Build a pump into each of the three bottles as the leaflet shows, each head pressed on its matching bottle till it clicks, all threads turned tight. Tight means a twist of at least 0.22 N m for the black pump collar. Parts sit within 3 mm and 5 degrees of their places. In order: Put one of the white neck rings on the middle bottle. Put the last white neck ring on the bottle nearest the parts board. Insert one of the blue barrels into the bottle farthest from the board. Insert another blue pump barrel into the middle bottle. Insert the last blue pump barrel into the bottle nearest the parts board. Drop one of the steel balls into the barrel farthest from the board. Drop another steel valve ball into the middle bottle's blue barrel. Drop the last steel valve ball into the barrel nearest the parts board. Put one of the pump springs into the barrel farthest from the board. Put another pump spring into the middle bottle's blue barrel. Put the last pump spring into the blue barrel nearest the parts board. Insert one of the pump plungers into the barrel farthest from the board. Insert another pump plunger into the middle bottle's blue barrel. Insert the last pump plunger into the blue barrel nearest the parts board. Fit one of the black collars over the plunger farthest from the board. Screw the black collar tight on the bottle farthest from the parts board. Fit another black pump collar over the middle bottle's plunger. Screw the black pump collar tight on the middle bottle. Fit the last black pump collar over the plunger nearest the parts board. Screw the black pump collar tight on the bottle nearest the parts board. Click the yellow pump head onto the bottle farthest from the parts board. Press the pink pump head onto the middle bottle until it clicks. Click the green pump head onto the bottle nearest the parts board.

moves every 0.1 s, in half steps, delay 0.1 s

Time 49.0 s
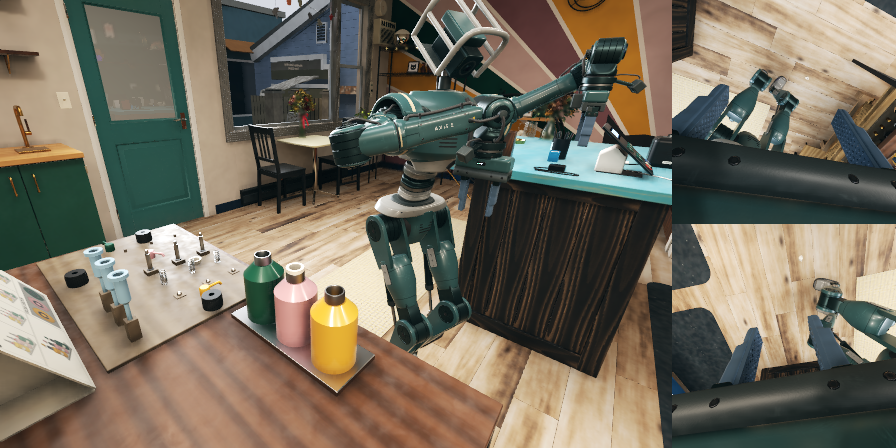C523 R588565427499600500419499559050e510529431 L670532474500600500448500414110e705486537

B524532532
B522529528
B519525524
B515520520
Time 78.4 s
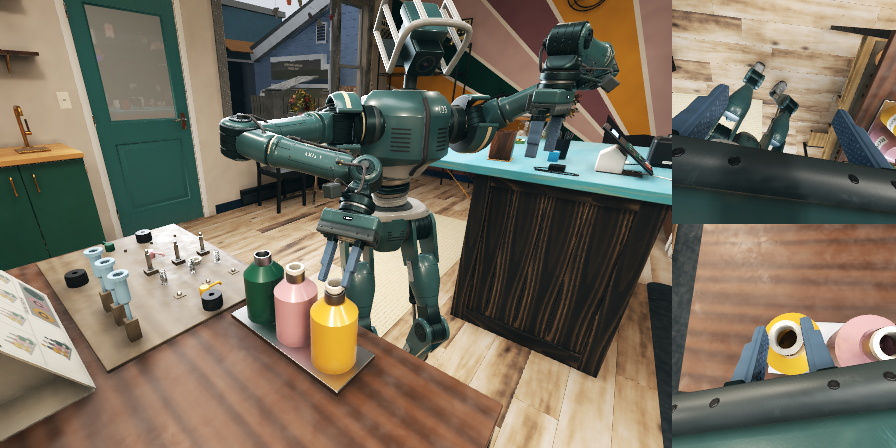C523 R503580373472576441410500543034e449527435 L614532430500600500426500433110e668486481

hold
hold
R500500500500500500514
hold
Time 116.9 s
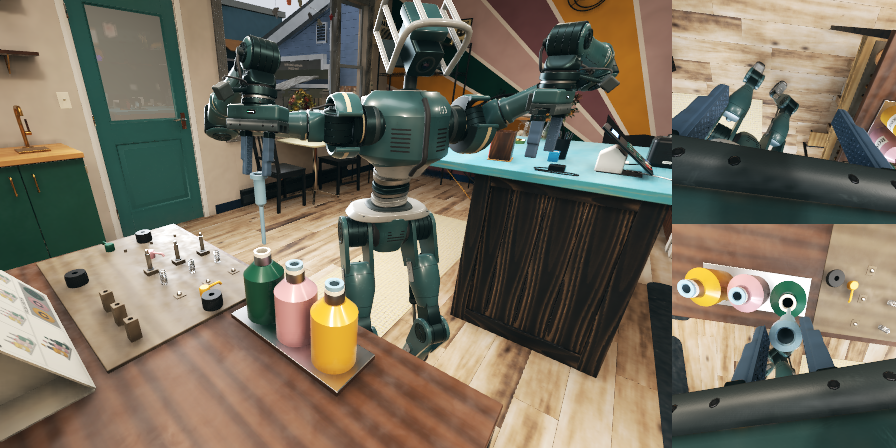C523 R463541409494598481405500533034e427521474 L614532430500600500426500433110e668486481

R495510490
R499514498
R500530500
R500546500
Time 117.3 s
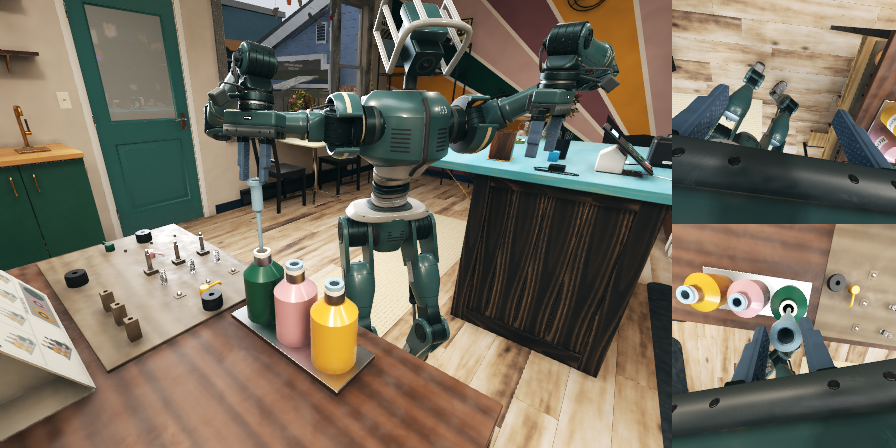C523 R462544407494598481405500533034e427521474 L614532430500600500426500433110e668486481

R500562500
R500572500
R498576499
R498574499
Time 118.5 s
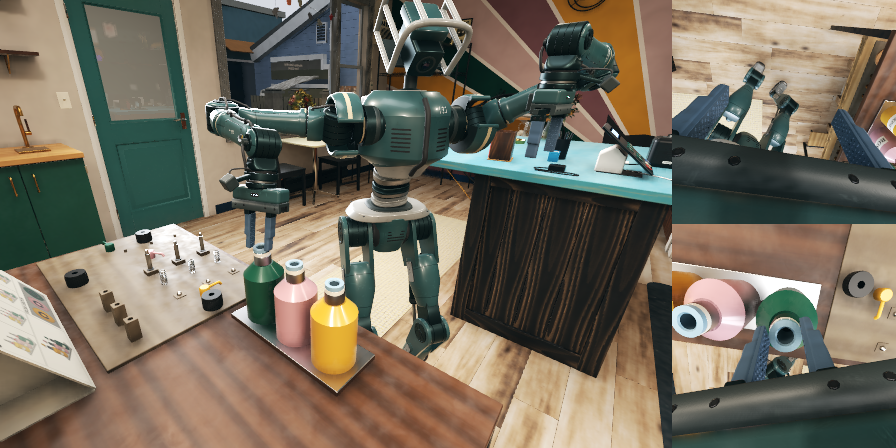C523 R463581407494598481405500532034e425520481 L614532430500600500426500433110e668486481

hold
R500500500500500500500
hold
hold
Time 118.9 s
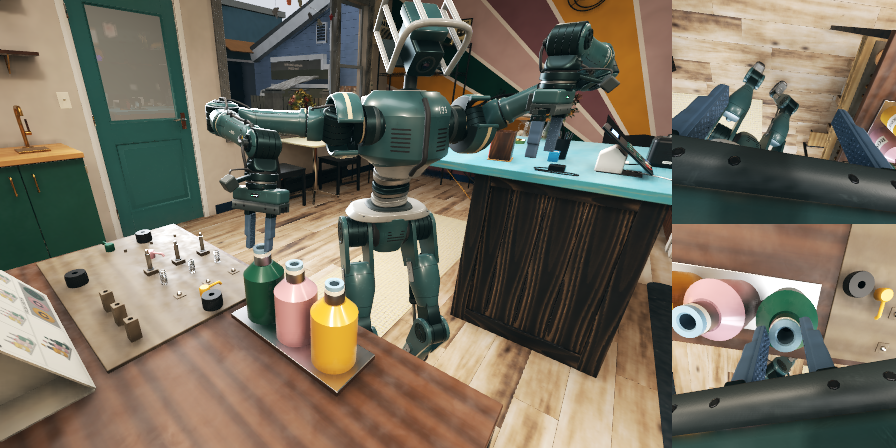C523 R463581407494598481405500532034e425520481 L614532430500600500426500433110e668486481

hold
R498500499500500500513
hold
hold
hold
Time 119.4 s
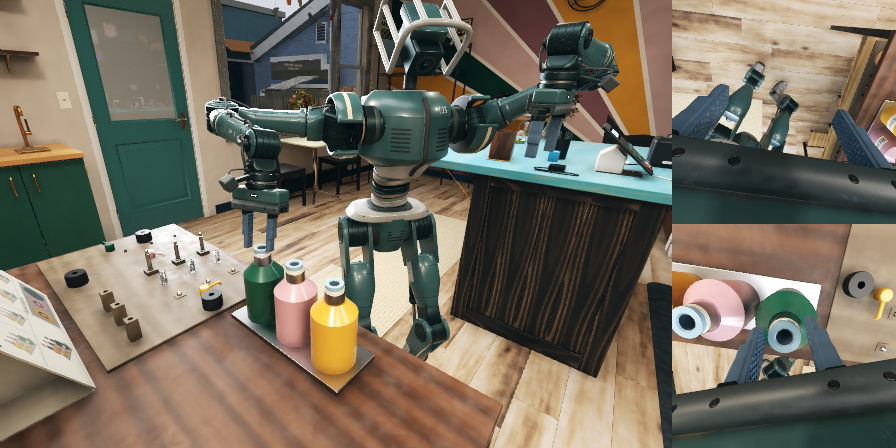C523 R462581407494598481405500532047e425520482 L614532430500600500426500433110e668486481

R500492500500502500500
R496472501500504500500
R479462506500510500500
R445468515500520500500
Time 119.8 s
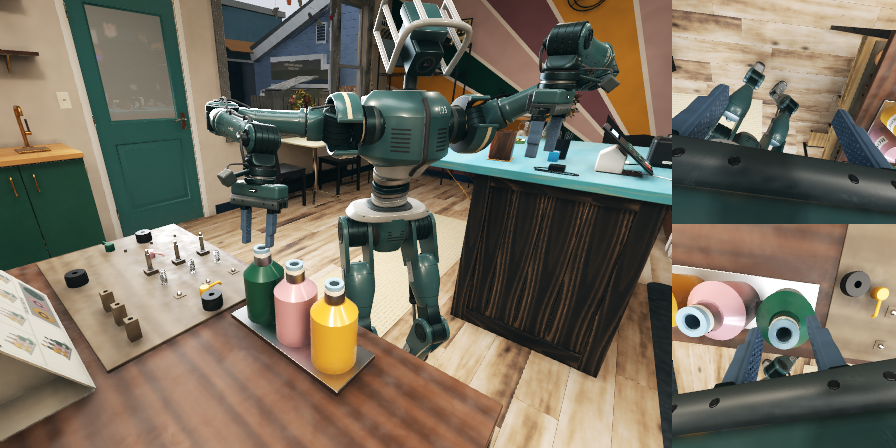C523 R462577407493598481406500534047e425520482 L614532430500600500426500433110e668486481

R414488525500528500500
R395512530500534500500
R391534531500536500500
R393548529499536502500e503492540
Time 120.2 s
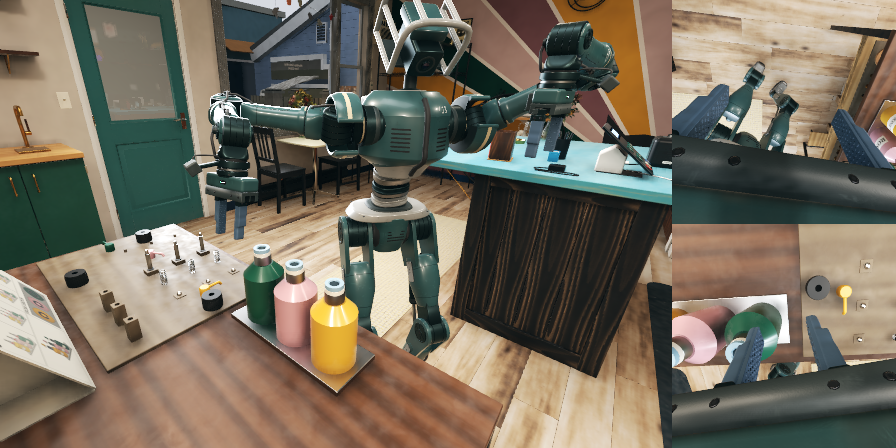C523 R443577412490598483416501554047e425516492 L614532430500600500426500433110e668486481

R397558530499536502500
R402566528500538500500
R409576527500538500500
R415582525499536502500
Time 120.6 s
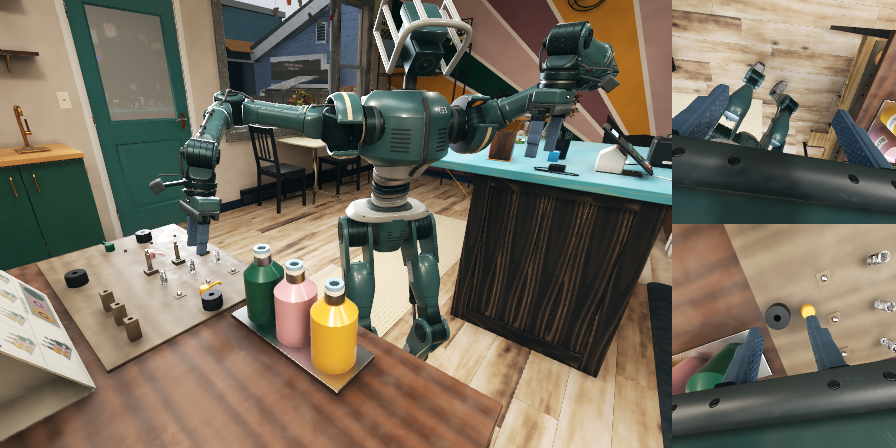C523 R421591419486598487434501575047e426514499 L614532430500600500426500433110e668486481

R425586522499534502500
R436588519499534502500
R450580514500530500500
R466564511500522500500
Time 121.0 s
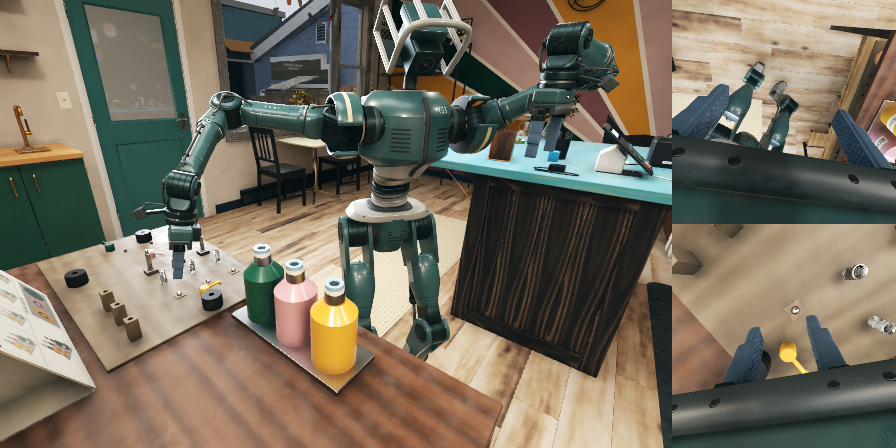C523 R406610423482598491456500590047e425516494 L614532430500600500426500433110e668486481

R479542506499514502500
R493518502
R500504500500502500500
hold
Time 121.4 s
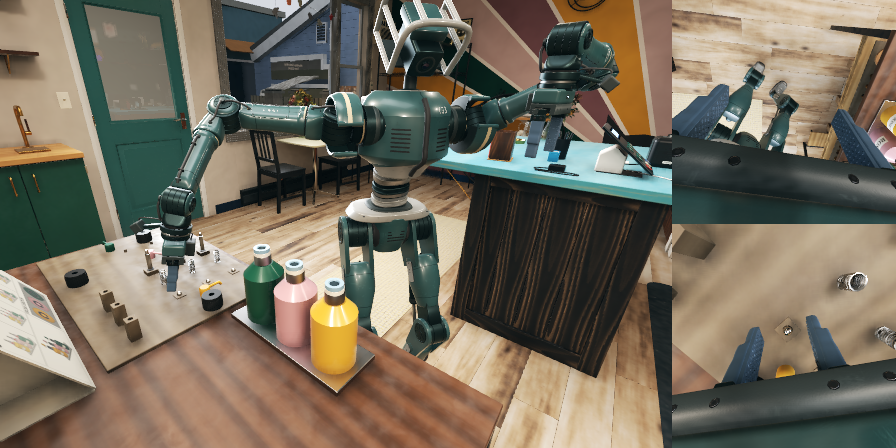C523 R402617424482598493464500593047e425518489 L614532430500600500426500433110e668486481

hold
R504510501500500500475
R505522504
R503528503
R502528501
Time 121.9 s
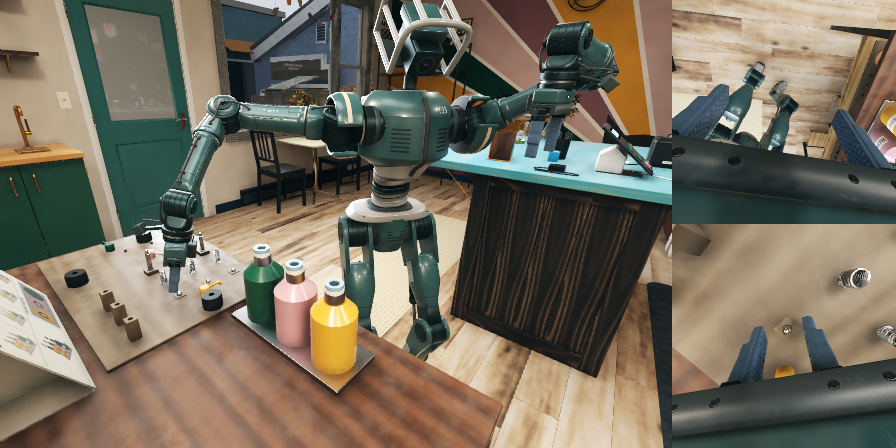C523 R403619425482598493464500593034e425518488 L614532430500600500426500433110e668486481

R501524498
R500518500
R500510500
hold
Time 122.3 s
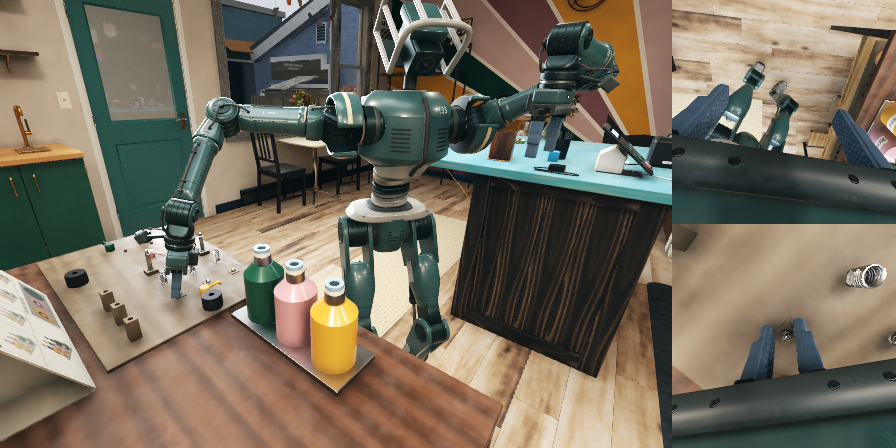C523 R403625425482598493464500593022e425520485 L614532430500600500426500433110e668486481

hold
R500502500500500500479
hold
hold
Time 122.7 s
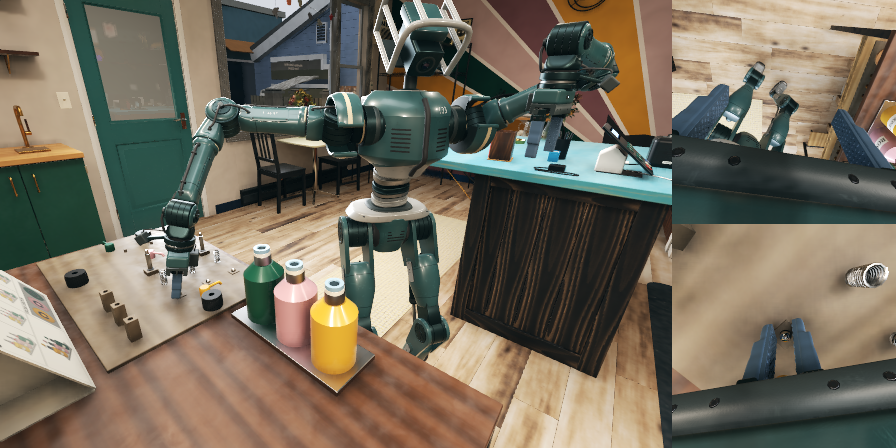C523 R403625425482598493464500593014e425520484 L614532430500600500426500433110e668486481

hold
R500498500
R504478499500496500500e498498520
R512450495500492500500
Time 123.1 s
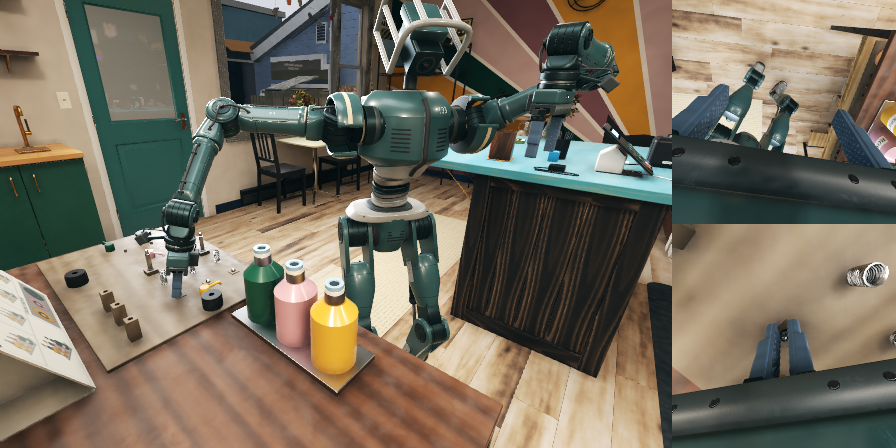C523 R403624425482598493464500593010e425520484 L614532430500600500426500433110e668486481

R536424484500484500500
R562412472500476500500
R579408465500472500500
R586410463501470498500e500500513
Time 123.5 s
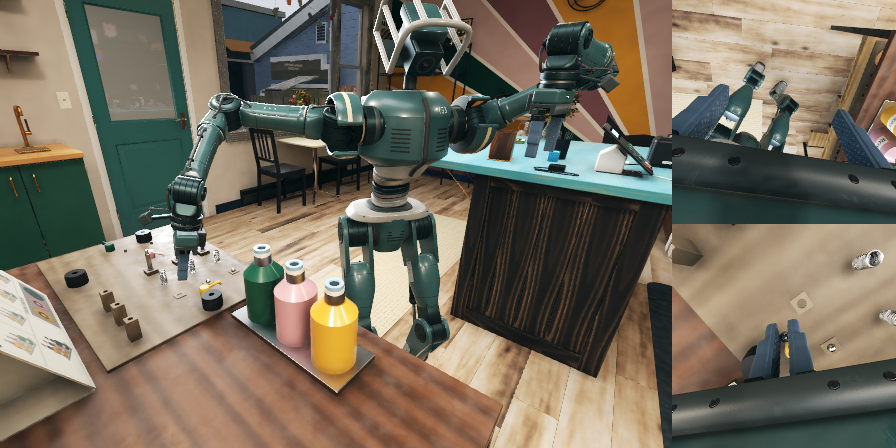C523 R413607421482598490451500587010e425517492 L614532430500600500426500433110e668486481

R591416460502470499500
R594420457501470498500
R598426456500470500500
R602428457500470500500
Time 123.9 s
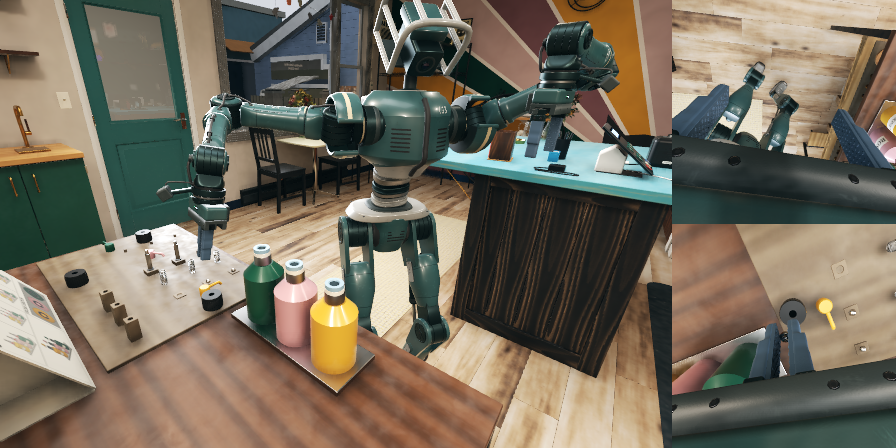C523 R432589412485598486433500574010e425517493 L614532430500600500426500433110e668486481

R603432455501472498500
R605436454501472498500
R608444452501470498500
R612450454502470499500
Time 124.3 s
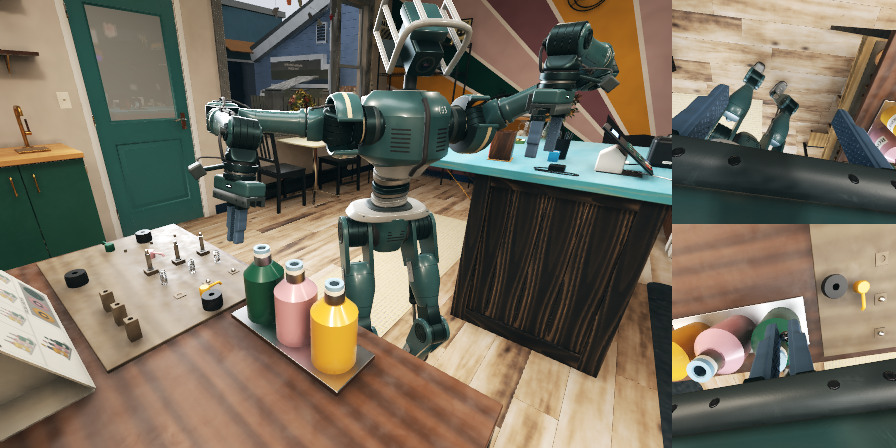C523 R454574402488598483419500558010e425520481 L614532430500600500426500433110e668486481

R615460450501470498500
R615470448500472500500
R617486449500472500500e547518395
R619502450500470500500e556514402
